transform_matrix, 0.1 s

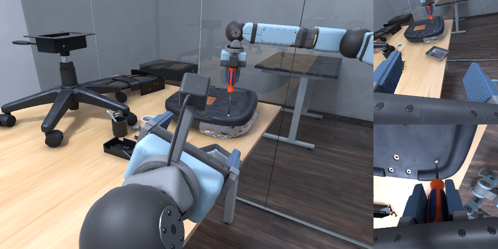R 686 -501 233, 0 -3 -100, -93 -37 1, 29. L 480 181 319, 21 -97 -7, -91 -17 -38, 94. Camera 338 455 492, 45 -79 -42, -86 -50 2
right matrix: 0.370 -0.929 0.003 0.686 -0.929 -0.370 -0.027 -0.501 0.026 0.008 -1.000 0.233; gripper: 0.029
left matrix: -0.358 -0.909 0.214 0.480 -0.144 -0.173 -0.974 0.181 0.923 -0.379 -0.069 0.319; gripper: 0.094

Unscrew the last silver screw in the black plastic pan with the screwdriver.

right matrix: 0.685 -0.728 0.010 0.690 -0.728 -0.685 -0.020 -0.498 0.021 0.007 -1.000 0.228; gripper: 0.020
left matrix: -0.357 -0.910 0.214 0.481 -0.144 -0.173 -0.974 0.180 0.923 -0.378 -0.069 0.319
